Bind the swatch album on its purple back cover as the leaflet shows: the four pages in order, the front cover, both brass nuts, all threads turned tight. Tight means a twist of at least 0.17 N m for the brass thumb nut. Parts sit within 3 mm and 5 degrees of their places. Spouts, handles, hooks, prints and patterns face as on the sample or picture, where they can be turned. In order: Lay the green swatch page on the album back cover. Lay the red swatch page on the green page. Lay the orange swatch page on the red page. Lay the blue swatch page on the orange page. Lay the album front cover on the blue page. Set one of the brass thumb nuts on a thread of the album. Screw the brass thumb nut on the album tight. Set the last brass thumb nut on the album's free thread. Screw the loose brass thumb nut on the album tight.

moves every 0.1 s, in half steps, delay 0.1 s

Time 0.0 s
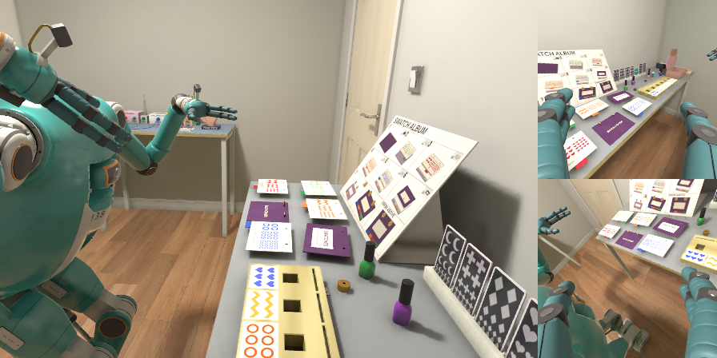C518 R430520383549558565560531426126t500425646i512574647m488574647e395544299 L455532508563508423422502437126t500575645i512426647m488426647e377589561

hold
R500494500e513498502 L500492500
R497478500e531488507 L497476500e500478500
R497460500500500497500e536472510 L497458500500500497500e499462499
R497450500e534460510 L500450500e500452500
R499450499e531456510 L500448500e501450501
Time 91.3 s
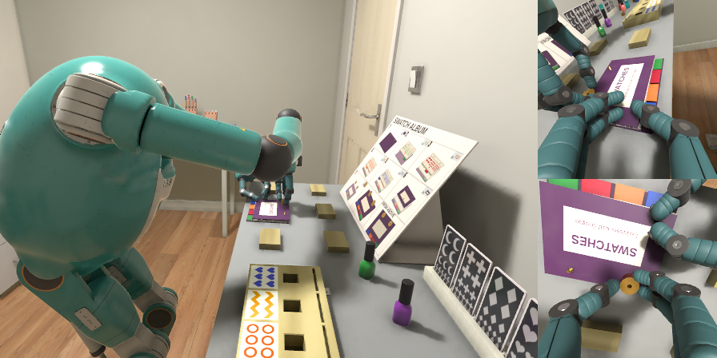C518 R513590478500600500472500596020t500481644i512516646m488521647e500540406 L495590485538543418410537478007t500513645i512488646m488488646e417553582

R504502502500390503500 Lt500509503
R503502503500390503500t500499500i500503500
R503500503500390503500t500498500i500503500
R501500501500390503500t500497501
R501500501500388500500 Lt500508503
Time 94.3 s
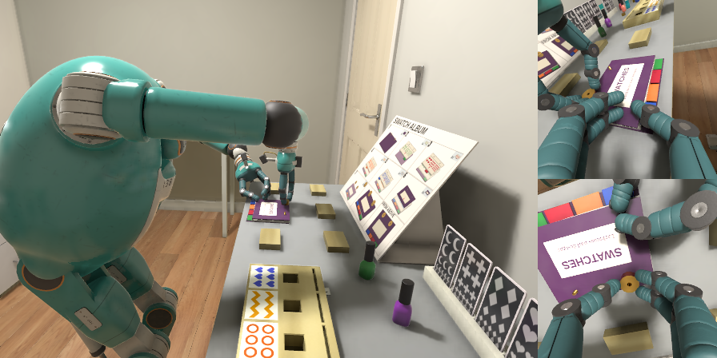C518 R513590478501600500524500597016t500484645i512517646m488517646e503523405 L495590485538543418410538477007t500513645i512488646m488488647e417553582

hold
Rt500506498i500496499m500493498 Lm500499501
Ri500496499
R500502500t500506498
Rt500507498i500496499
hold
Ri500495499m500493498
Rt500504498i500497499m500495498
R499500501t500501500i500499500m500499500 Lt500507503
R499500501500500503500t500499500i500501500m500501500
R496500501t500498500i500503500m500502500
R496498501t500496500i500504500m500503500
R496498501t500494500i500506500m500505500 Lm500499500
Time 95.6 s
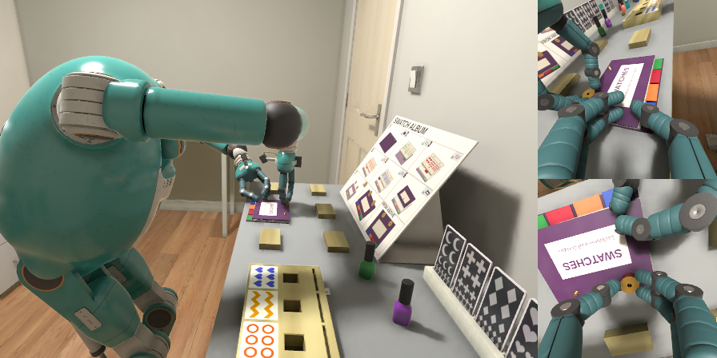C518 R512590479500600500524500597018t500483645i512518646m488518647e503523405 L494590485538543418410538477007t500512645i512488646m488488647e417553582

Rt500494500i500504500m500505499
R500500500500498500500i500503500m500505499 Lt500508502
R501500499500496500500m500503500
Rt500499500m500501500
R503502500
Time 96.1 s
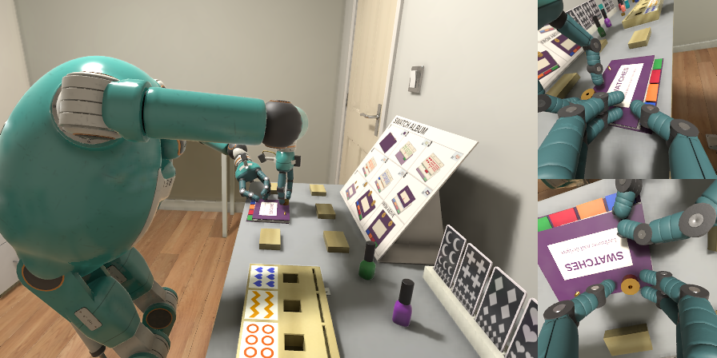C518 R511589478500600500523500597030t500476645i512523646m488524646e503523405 L494590485538543418410537478007t500512645i512488646m488487646e417553582

Rm500499500
Lm500500501
hold
R501502501
R501504501t500504500i500496500m500495500
Rm500491500 Lt500508503
Rt500504500i500496500m500496500
Rt500504500i500496500m500501500
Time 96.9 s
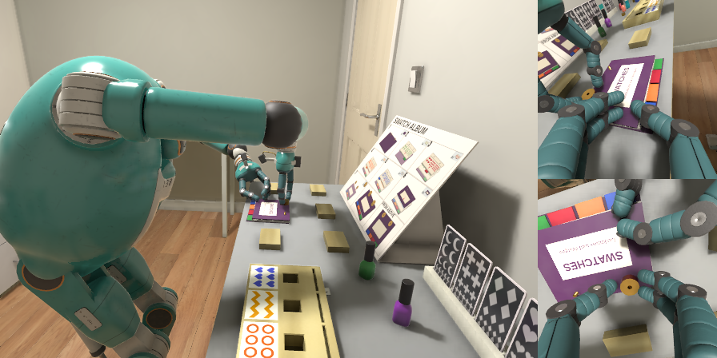C518 R512590479500600500523500597024t500479645i512520646m488520647e503523405 L495590485538543418410538477007t500513645i512488646m488488647e417553582

Rt500504501i500496501m500502500
Rt500504500i500496500
Rt500502499i500499499m500496499
Rt500505498i500496499m500492499
Rt500507497i500495498m500491498
Rt500504499i500498500m500494499
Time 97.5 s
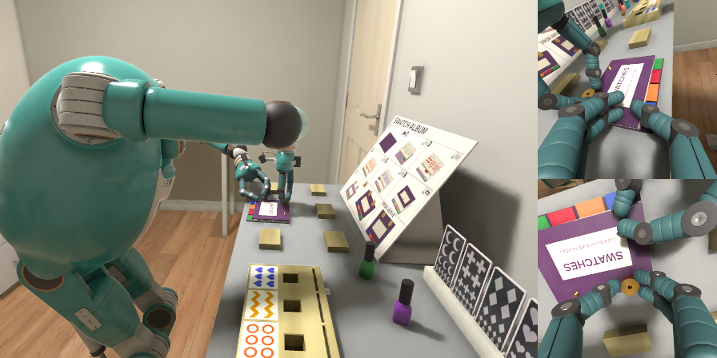C518 R512590479500600500523500597017t500484645i512515646m488520647e503523405 L494590485538543418410538477007t500512645i512488646m488488647e417553582

hold
hold
R501500501500546500500t500504498i500499499m500494498
R501500501500592500500t500506498i500498499m500492498
R501502501500610500500i500498499
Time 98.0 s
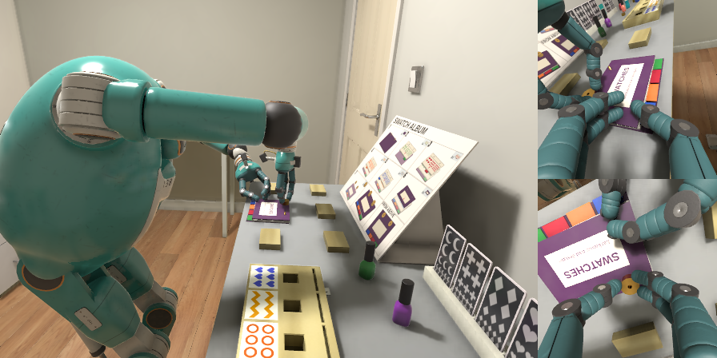C518 R512590479500600500545500589013t500485644i512512645m488519647e503523405 L494590485538543418410538477007t500512645i512488646m488488647e417553582

R501502501499610499500t500502499i500499500m500494498
R500502500499610499500t500501500m500493498
R501502499499612499500
R501504499499612499500e499514499 Lt500509503
R501504499499612499500
